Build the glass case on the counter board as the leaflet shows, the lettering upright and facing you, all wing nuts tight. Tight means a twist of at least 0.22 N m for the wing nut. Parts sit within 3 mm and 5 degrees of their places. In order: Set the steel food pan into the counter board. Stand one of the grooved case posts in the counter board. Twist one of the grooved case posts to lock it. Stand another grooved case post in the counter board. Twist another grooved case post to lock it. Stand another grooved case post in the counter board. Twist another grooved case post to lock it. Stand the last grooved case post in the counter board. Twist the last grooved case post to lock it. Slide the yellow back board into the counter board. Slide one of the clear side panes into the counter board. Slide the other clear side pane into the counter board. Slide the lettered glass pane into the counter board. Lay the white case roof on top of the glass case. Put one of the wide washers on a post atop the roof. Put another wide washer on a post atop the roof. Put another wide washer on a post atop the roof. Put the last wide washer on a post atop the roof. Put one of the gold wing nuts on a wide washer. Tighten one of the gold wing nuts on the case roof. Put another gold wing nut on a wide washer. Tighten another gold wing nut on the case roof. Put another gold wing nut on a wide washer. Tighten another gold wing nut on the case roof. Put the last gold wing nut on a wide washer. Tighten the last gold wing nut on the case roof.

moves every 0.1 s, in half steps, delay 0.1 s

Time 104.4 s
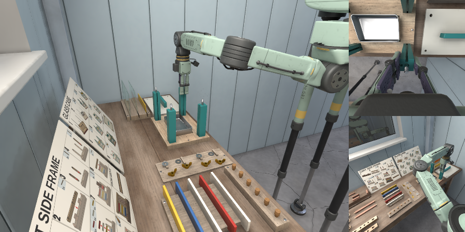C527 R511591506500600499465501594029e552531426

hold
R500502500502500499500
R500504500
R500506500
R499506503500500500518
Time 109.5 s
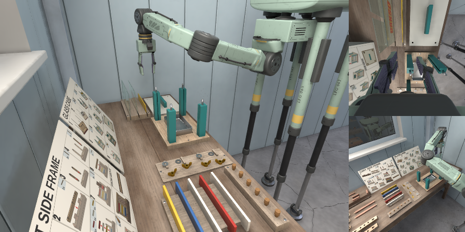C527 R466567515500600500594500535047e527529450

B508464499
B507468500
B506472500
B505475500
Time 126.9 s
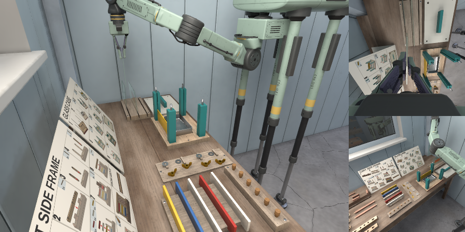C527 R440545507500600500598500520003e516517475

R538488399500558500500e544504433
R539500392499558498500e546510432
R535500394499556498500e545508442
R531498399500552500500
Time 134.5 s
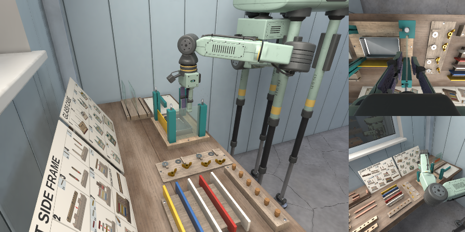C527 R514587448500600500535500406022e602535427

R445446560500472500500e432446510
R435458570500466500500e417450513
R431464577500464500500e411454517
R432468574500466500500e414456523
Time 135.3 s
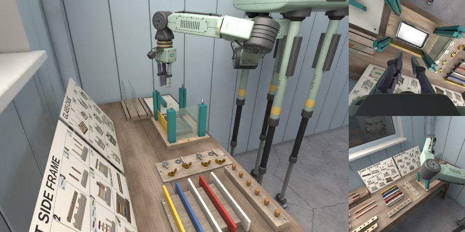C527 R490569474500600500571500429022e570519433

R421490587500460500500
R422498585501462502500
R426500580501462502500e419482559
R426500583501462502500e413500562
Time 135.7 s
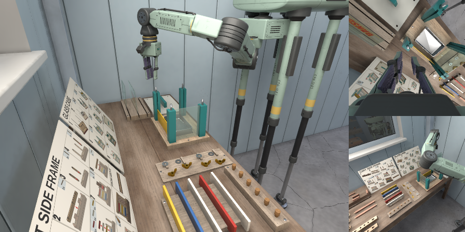C527 R475567490501600500586499449022e547519442

R424502584499462503500e410518564
R422506585499462503500e412516572
R424510584498460501500e423506579
R424514584499460503500e429504585
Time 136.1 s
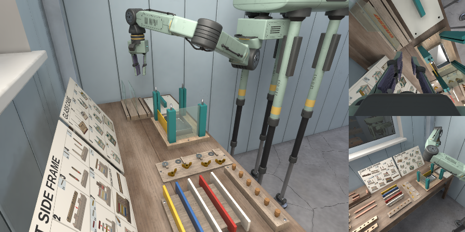C527 R457567510501600500598499478022e529520456

R425520578501464502500e438508585
R429522574501466502500
R429524574499466503500
R429526576499464503500
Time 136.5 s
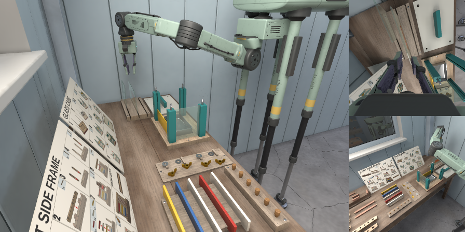C527 R442571527501600500600499505022e514522475

R429530576499464503500e456524607
R434532569499466503500e465526606
R454536545499478503500e480526569
R477540520499490503500e492522526
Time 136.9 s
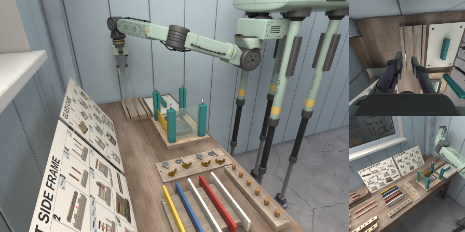C527 R427576542501600500595499531022e504527498

R491528501
hold
R499500498501500502500
hold
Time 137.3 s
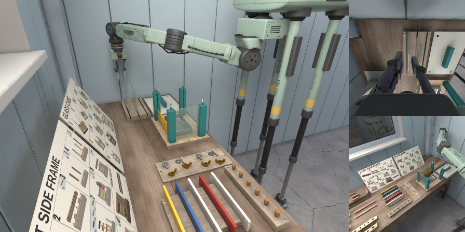C527 R425582545501600499594500535022e503531501

hold
hold
R500500500
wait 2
R502516499
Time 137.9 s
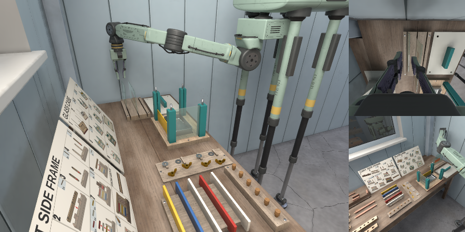C527 R424582545500600500594500535022e503531501

R502534499
R502552499
R501556502
R501544502
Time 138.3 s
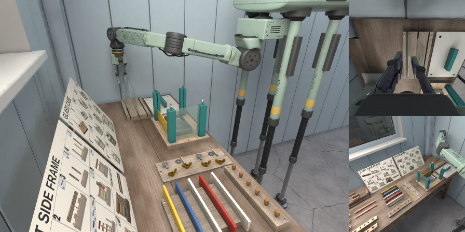C527 R425590545500600500594500535022e502533499

R500526500
R500510500
hold
hold
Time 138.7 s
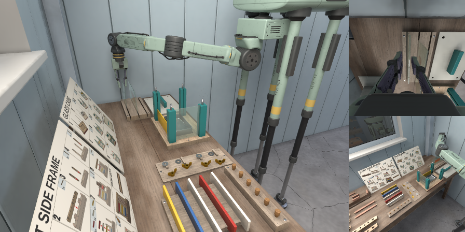C527 R425595545500600500594500535022e502537498

R500500500500500500478
hold
hold
hold
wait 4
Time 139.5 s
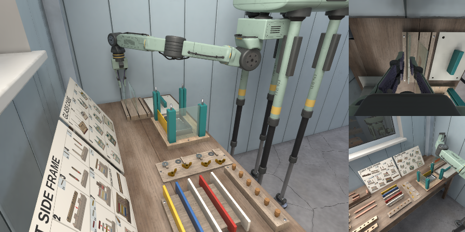C527 R425595545500600500594500535013e502537498

hold
hold
hold
hold
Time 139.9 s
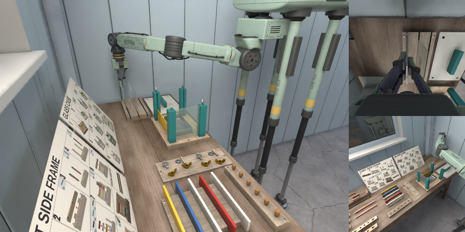C527 R425595545500600500594500535003e502537498

hold
hold
R500476500e505480504
R502448499500502500500
R502412496500510500500
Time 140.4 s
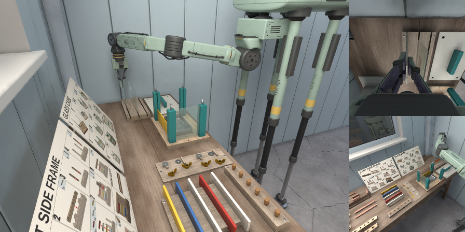C527 R425594545500600500594500535003e502536498

R505392493500518500500
R508382491500526500500e514450513
R510384489500532500500e516446519
R510388485500534500500e517450520
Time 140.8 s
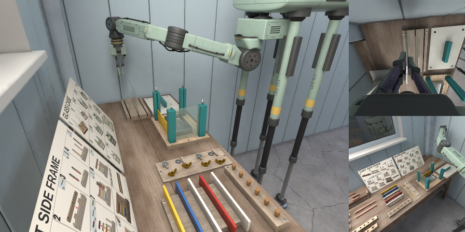C527 R426573544500600500597500524003e504527500

R514396480500536500500e515456514
R521410472498540501500e517462497
R528424465498544501500e519464477
R542444445500554500500e527468436
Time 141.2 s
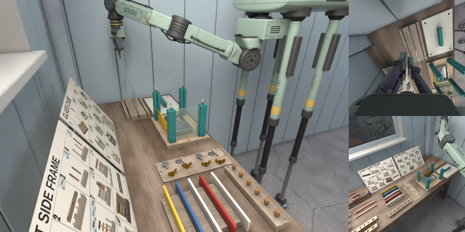C527 R429551540500600500600500497003e507517503

R557464427501564497500e538474402
R579482417501568497500e551482373
R594494420501566497500e561490370
R598498429499556498500e566496383
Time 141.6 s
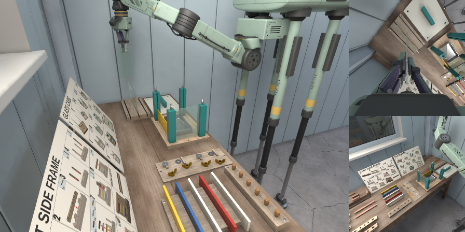C527 R441543526499600500589501455003e515511484

R592500444501544497500e561502406
R595500452501538497500e562504415
R601502455501536497500e567506420
R607500454501536497500e570510422
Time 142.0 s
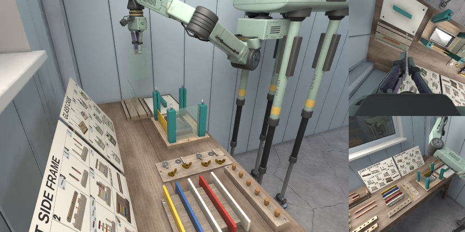C527 R461543514499600500568501426003e529511462

R608500455501534497500e572516428
R609500453501534497500e574522432
R604502456501532497500e570526441
R578510466499526498500e553526455
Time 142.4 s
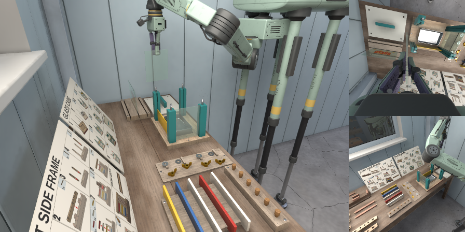C527 R480543506499600500550501413003e545514446

R547516482499516498500e531522473
R521514492
hold
hold
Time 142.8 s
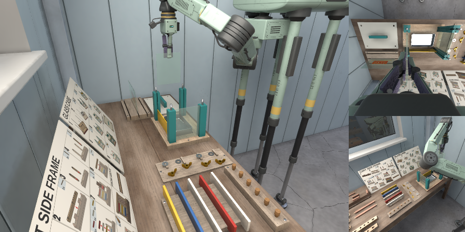C527 R495545500499600500535500406003e553518439

hold
R500500500
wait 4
R500508500
R503518501
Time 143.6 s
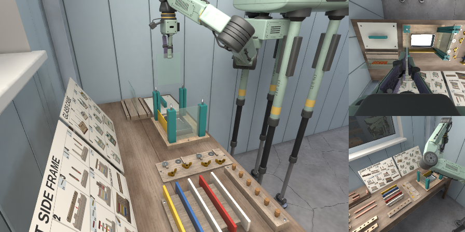C527 R495545500499600500535500406003e553518439

R503524501
R500526500
R500524500
R500520500e502506496
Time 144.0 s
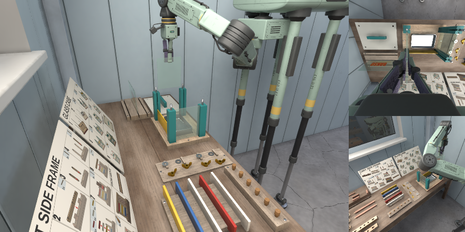C527 R495551500499600500535500406003e553521438

R500514500e503502498
R500508500e502500499
R500506500
R500504500
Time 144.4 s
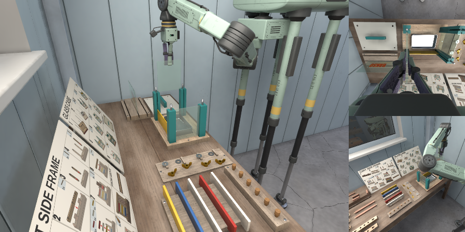C527 R495554500499600500535500406003e554522437

R500502500
hold
hold
R500494500
R500490500
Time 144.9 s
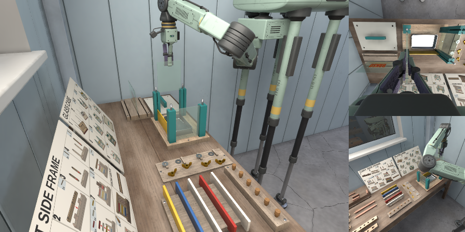C527 R495554500499600500535500406003e553523437

R500490500
R500492500
hold
hold
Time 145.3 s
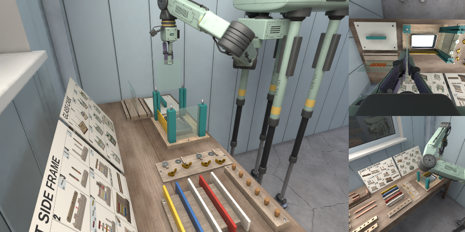C527 R495552500499600500535500406003e553522438

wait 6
R502500499
R502502499
R500504500
R500506500
R500506500
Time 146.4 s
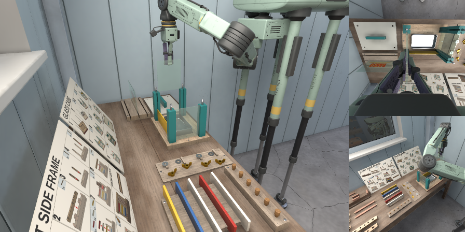C527 R495553500499600500535500406003e553522437

hold
hold
hold
R500516500e503502498
R500536500e513498495
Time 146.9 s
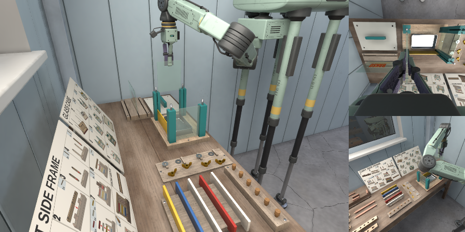C527 R495554500499600500535500406003e553523437

R500562500e519496493
R500578500e513512490
R500586500e504532486
R501588502e499540487
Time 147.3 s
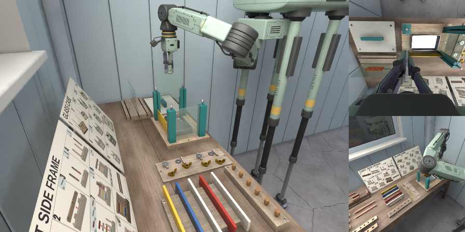C527 R495566500500600499535500406003e556524436

R501588502e498538489
R501582502e498540489
R500562500e499532491
R500540500e498520497
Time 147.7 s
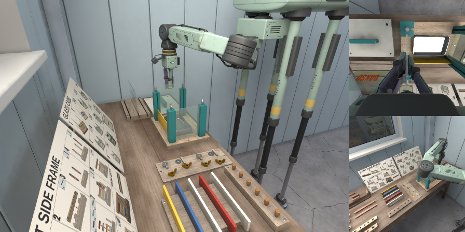C527 R495585500500600500535500406003e556532433

R500520500e499510498
R500512500e501508497
Re500502500
hold
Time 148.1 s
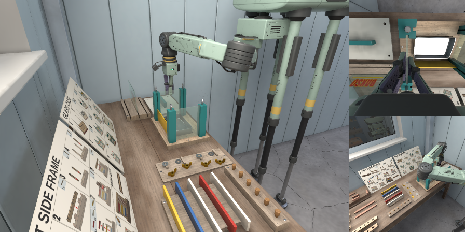C527 R495591500499600500535500406003e555535433

hold
hold
R500502500500500500516
hold
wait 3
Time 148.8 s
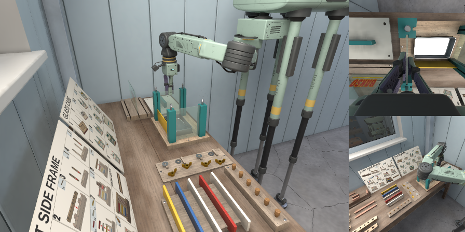C527 R495591500500600500535500406003e555535433

hold
hold
hold
hold
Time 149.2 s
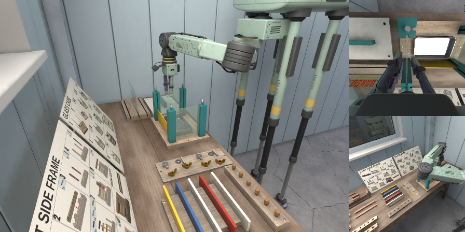C527 R495591500500600500535500406022e555535433

hold
R501480502
R498460504500498500500
R479448515500482500500e481466516
R456452528500464500500e460456530
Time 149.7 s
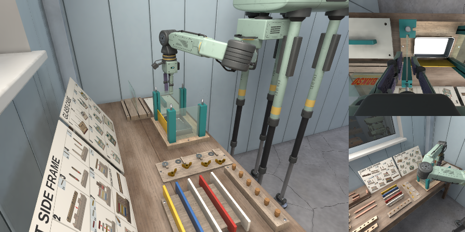C527 R495587500499600500536500407022e555534433

R434468541500444500500e438458545
R417484553500430500500e424466556
R409494558500424500500e420468565
R409494558500424500500e425472569
